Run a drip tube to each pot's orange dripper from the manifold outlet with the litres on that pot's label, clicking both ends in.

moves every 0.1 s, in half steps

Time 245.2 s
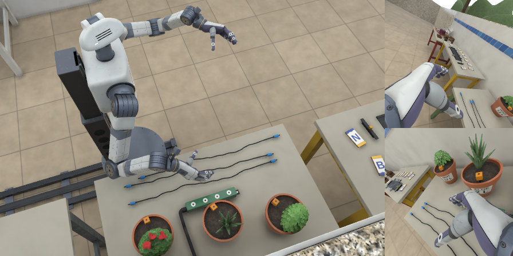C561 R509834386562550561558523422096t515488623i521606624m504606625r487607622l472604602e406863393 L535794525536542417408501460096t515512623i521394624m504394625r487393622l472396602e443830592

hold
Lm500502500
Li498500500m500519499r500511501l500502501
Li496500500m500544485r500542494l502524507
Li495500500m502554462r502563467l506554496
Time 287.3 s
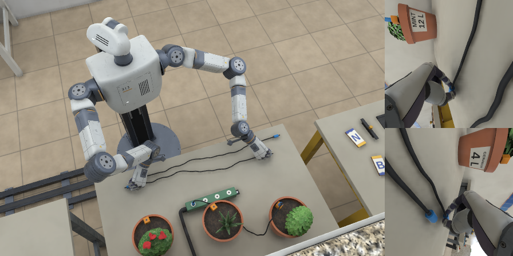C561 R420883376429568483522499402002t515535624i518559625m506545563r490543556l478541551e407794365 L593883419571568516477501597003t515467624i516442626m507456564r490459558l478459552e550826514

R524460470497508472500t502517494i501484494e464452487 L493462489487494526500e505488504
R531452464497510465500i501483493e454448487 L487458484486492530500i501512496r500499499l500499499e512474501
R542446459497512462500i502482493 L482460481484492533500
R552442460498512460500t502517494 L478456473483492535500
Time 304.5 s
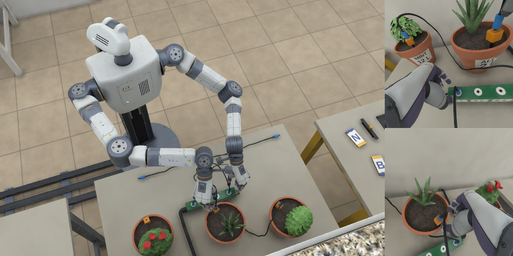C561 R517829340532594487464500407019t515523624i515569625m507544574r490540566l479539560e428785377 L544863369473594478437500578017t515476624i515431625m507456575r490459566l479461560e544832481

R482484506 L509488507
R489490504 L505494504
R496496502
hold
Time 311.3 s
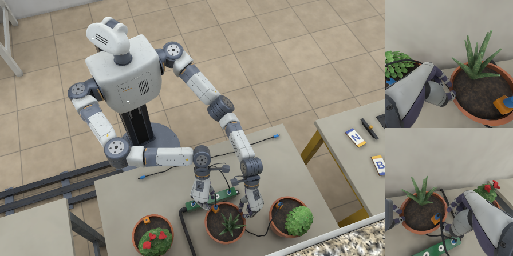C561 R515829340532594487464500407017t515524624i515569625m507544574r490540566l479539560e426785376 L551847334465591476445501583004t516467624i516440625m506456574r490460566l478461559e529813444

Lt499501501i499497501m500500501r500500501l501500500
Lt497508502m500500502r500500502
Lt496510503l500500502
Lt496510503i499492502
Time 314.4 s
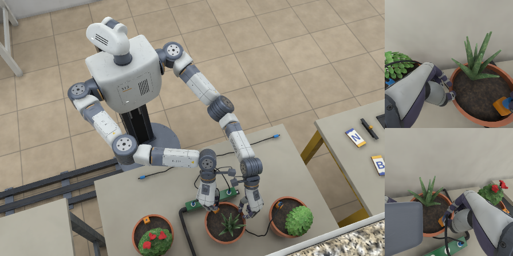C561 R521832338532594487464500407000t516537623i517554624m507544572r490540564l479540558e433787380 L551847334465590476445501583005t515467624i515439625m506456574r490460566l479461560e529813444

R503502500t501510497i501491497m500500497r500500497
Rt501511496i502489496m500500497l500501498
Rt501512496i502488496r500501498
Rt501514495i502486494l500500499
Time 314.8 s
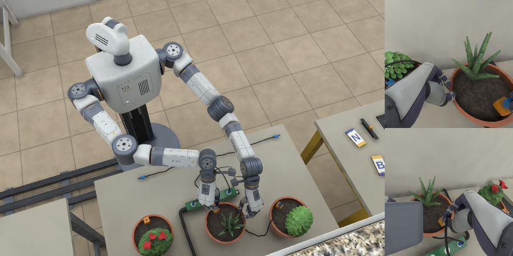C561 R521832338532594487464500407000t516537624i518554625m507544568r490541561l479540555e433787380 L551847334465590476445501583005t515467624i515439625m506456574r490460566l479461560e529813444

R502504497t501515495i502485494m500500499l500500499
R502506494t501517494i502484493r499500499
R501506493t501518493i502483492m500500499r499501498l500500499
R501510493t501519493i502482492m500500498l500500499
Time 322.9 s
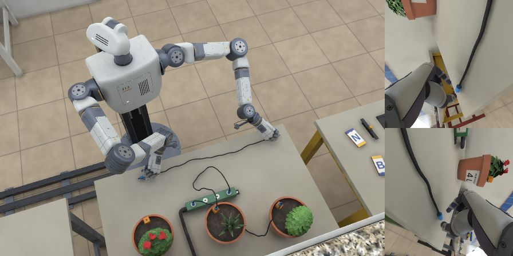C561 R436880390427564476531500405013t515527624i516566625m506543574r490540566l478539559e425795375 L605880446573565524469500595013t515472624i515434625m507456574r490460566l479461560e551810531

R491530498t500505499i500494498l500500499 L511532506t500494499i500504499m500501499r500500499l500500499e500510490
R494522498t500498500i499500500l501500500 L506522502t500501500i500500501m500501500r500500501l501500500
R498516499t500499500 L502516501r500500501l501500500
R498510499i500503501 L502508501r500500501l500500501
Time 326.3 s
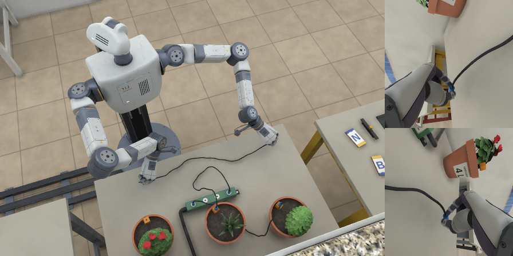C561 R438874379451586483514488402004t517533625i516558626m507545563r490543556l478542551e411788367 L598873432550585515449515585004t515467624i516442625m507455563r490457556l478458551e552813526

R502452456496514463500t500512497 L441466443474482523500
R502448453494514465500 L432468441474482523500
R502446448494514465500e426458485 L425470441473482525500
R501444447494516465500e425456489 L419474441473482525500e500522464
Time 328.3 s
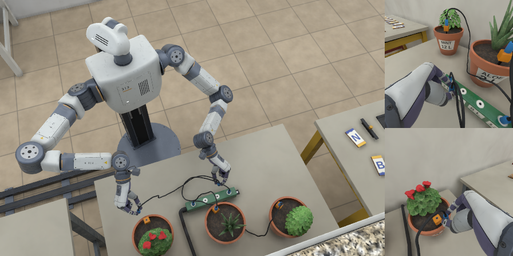C561 R441829332552579467449498414004t516533625i516558626m507545563r490543556l478542551e349774366 L528863373488579440403502522004t515466624i516441625m507455563r490457556l478458551e533847485

R499498489498506486500 L498506480488492509500
R499502494t501513496i502490497
L500502497
R500500500
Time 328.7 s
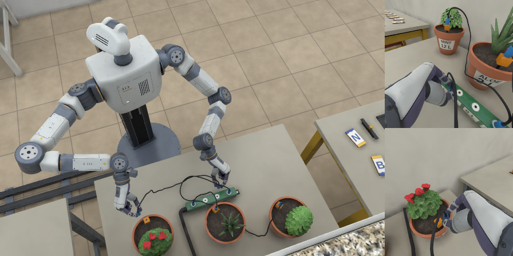C561 R441829331555577466448499415003t515534625i516559626m507545563r490543556l478542551e347776367 L528863371488576437402500520004t515466624i516441625m507455563r490457556l478458551e531849484

hold
hold
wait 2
R504500498t502514495i502486495 L500502497t503487496i501512496
R508502496501500498500t502515495i502485495 L499502492503500500500t503486496i501513496
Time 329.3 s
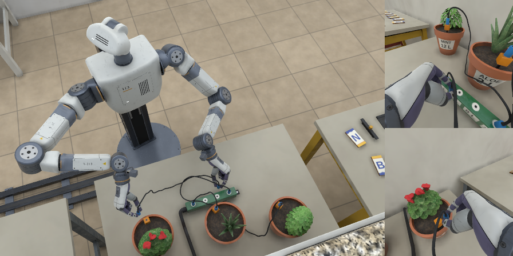C561 R441829331555577466448499415003t515534625i517559626m507545563r490543556l478542551e348776367 L528863371488576437402500520004t515466624i516442625m507455563r490457556l478458551e531849484

R515504491 L496504482
R520506485 L495506473503500500500i502513495
R525508481500500497500 L495508468503500500500
R525512481 L496508469504500498500
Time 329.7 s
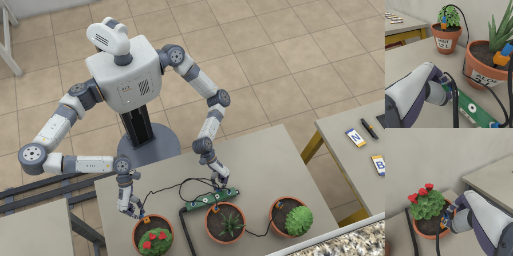C561 R444830328555576466448500415003t515534624i517559626m507545563r490543556l478542551e351776365 L527865367488578438402500520003t516466624i516442625m507455562r490457556l478458551e530849479

R521512486 L495510473
R513510490 L496512482503500500500
R507512495 L497512490t500487496i502514495
R502512497t504515495 L500512497
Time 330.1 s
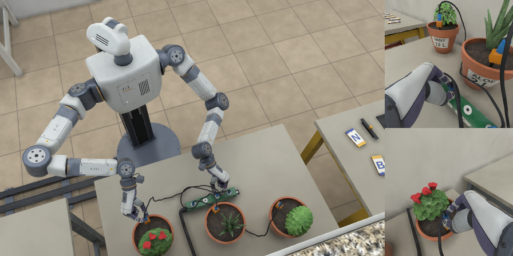C561 R448833326556576466448501415003t515534624i517559626m507545563r490543556l478542551e354777364 L526867363488579440402500520003t516466624i516442625m507455563r490457556l478458551e528849475

R500514500 L500514500
R500512500 L501514498
R502514501 L500514500
R500516500t502516494i502483493 L500514500
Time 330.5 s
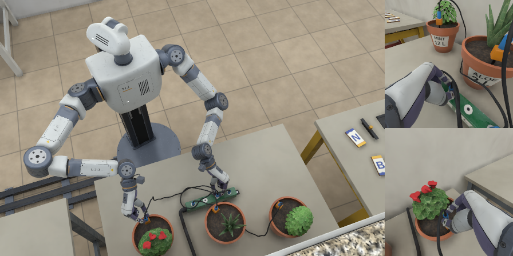C561 R448834326556575466448500415003t517534624i517559626m507545563r490543556l478542551e355778364 L526869363488579440402500520003t515466624i516442625m507455563r490457556l478458551e527849476

R500518500t502519493i502480492e501502498 L500516500t502485495i503516494
R501518498t502522491i503477490e501502498 L501518498t502482494i503519493
Rt503525490i505475489e501502498 L500518497t502479492i504521491
R501512498t503528488i505473487 Lt502476490i505524489
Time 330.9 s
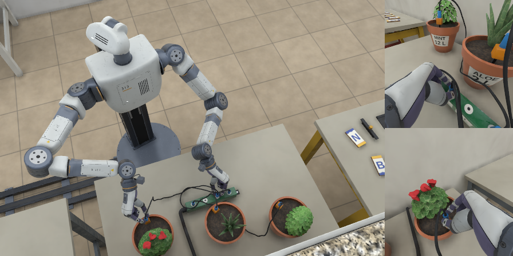C561 R448836326556575466448500415002t517535624i517558626m507545563r490543556l478542551e355779364 L526870363488578439402501520003t516466624i516442625m507455562r490457556l478458551e527849476

Rt503530486i505470484 Lt502473488i505527487
L500516497t503470487i506529485
Ri506470485
hold
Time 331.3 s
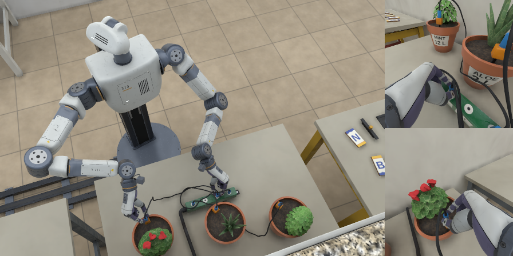C561 R447836326556575466448500415002t517535624i516558626m507545563r490543556l478542551e355779364 L526870363488578439402501520002t516466624i516443625m507455562r490457556l478458551e527850476

hold
R501508498t501516495i503484494 L500520500
R501504498t500499500i500499500 L500522500
Rt500498500i500502500 L500522500
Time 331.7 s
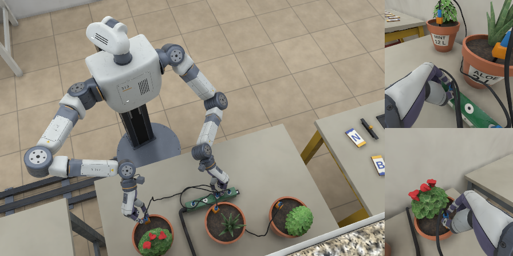C561 R447836326556575466448500415003t517534624i516559626m507545563r490543556l478542551e355779364 L526870363488578439402501520002t516466624i516443625m507455562r490457556l478458551e527850476

R501502498t500496500i499504500 L500520497
R503498500507500508500t499491500i499509499m500500502r500499502l500499501 L500516497
R504492498510500516500t499491500i499509499m500497504r500498506l500500503 L498512499t501477491i504522490
R508486493514500524500t499495500i500505500m500500505r500499504l500499503e532466498 L500506500t500492498i501508498
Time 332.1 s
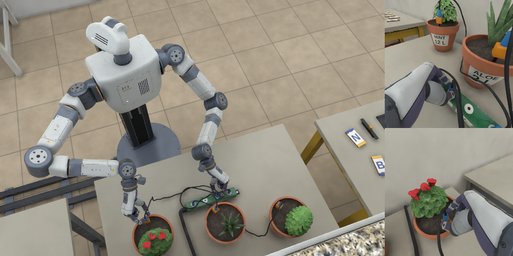C561 R447835326552579469448501415015t516526624i515567625m507544565r490541558l478541552e356777364 L526871363488578439402501520002t517466624i516442625m507455562r490457556l478458551e526850476

R508486493516500531500t499499500i500501500m500498506l501498506 L500502500t500501500i500499500
R509484495518500532500m500500506r500499505 L500500500503500500500t500503500i499497500
R508486499518500529500m500500505r500499505l500500503 L498498499506500499500t500505500i499495500
R506490499513500523500m499501504r500499504l500500502 L498492496515500497500t499508500i499491500m500501505r500501502l501502502
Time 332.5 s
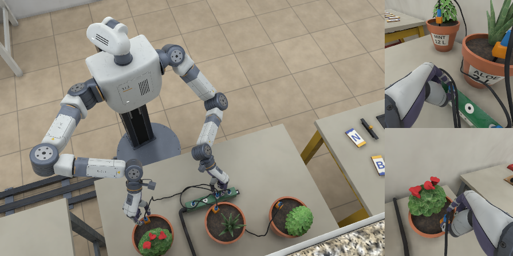C561 R448833326535591479448500415016t515525624i515569625m507543572r490540564l478539558e364771363 L526870363488580441402500520008t516469624i515439625m507455563r490457556l478458551e527850476

R501494498507500513500r500500502 L498486496524500496500t499506500m500501504r500502507l500501503e507474459
R500498497503500505500 L498482493531500494500t499503500i500494500m499500505l500502506
L498480493533500493500i500497500m499500502r500501503
R500500500 L495482493531502494500i500498500m500502505r500500502l500500503
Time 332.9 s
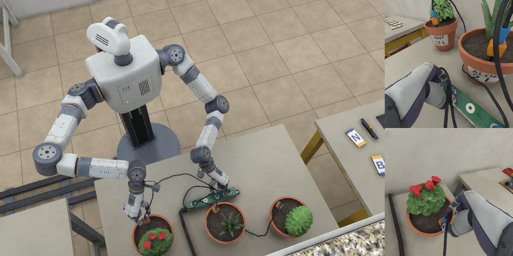C561 R448832326529594482448500415017t515525624i515569625m506543574r490540566l478539559e367770363 L526868362491588454402500520017t515475624i515431625m506455568r490459563l478460556e527844467

R500500500500500500500 L498486496522500495500r500500502l501500502
L500494497512500497500m500500505
Lm500500502r500500502
Li501501500m500499502l500500501
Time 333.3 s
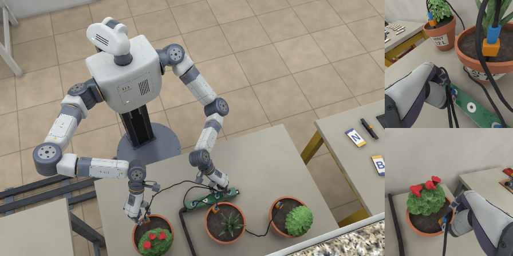C561 R448832326529594482448500415017t515525624i515569625m506543574r490540566l478539559e367770363 L526867362493594467402500520017t515475624i515429625m506457573r490460565l479461559e526841462

hold
Li501502500
hold
Li500501500
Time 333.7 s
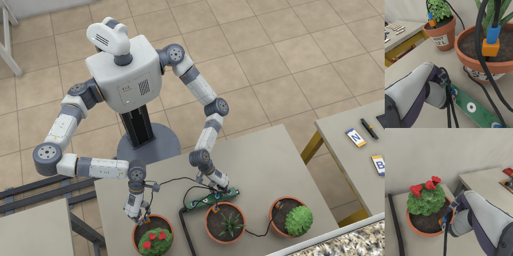C561 R448832326529594482448500415017t515525624i515569625m506543574r490540566l478539559e367770363 L526867362493594466402500520016t515475624i516431625m507456574r490460566l478461560e526841462

hold
hold
hold
Li499501500
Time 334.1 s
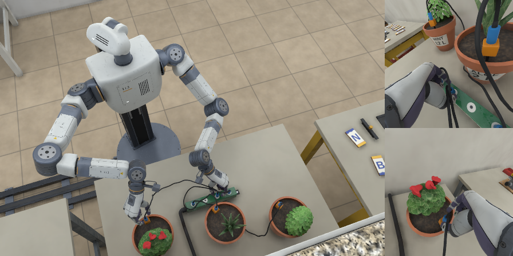C561 R448832326529594482448500415017t515525624i515569625m506543574r490540566l478539559e367770363 L526867362493594466402500520016t515475624i515432625m507456574r490460566l478461560e526841462

hold
hold
hold
hold
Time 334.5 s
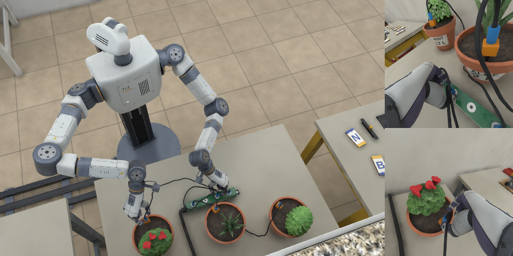C561 R448832326529594482448500415017t515525624i515569625m506543574r490540566l478539559e367770363 L526867362493594466402500520016t515475624i515432625m507456574r490460566l478461560e526841462

hold
hold
hold
Li501499500
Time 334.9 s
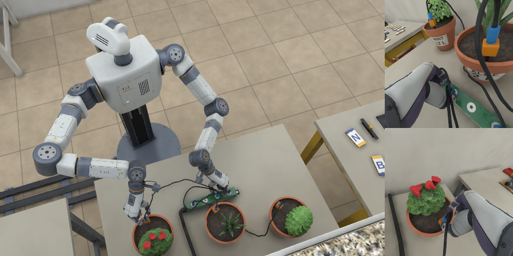C561 R448832326529594482448500415017t515525624i515569625m506543574r490540566l478539559e367770363 L526867362493594466402500520016t515475624i515432625m507456574r490460566l478461560e526841462

hold
Rt500512500i501489500 L500498500t500488500i501511500
L499498502
R498500499t500504499i500495499 L499496502t500495499i500505499
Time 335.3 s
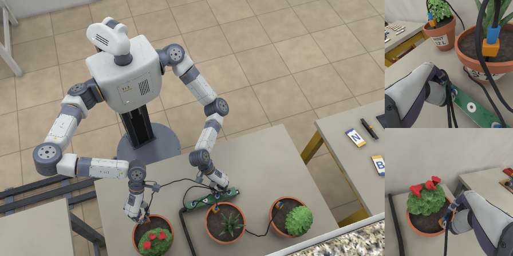C561 R448832326529594482448500415004t515533625i516561626m506543574r490540566l478539559e367770363 L526866362493594466402500520004t515467625i516440626m507456574r490460566l478461560e526841462

R498498499t501515495i502485495m500500498r500500498l501500499 L499498502t502484494i503516494m500500498r500500498l501500498
Rt500505499i500495499m501500500r500501500l501500500 L499498502t500495498i501506498m499500500r500501500l501500500
Rt502517494i503484494m500500498r500501498l500500499 L499498502t502484495i503517494m500500498r500500498l500500498
Rt504528486i506473485m500500497r500500497l500500497 Lt503472487i505528485m500500497r500500497l500500497
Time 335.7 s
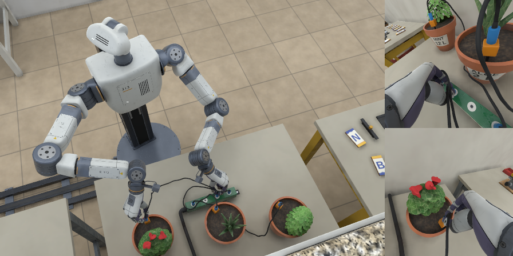C561 R448832326529594482448500415000t515538623i516555624m506543573r490541565l479539559e367770363 L526866363493594466402500520000t516462623i517445624m506456573r490460565l479461559e526841462

Rt505533482i507468481r500500497 Lt504467483i507533481
Rm500500497r500500497 Lt504467482i507533480m500500497r500500497l501499498
Rt504533482i507468481m500500497r500500497l501501498 Lt504468483m500500497r500500497l501499498
Rt504532483m500500497l501501498 Lt503470485i506530483m500500497l501499498
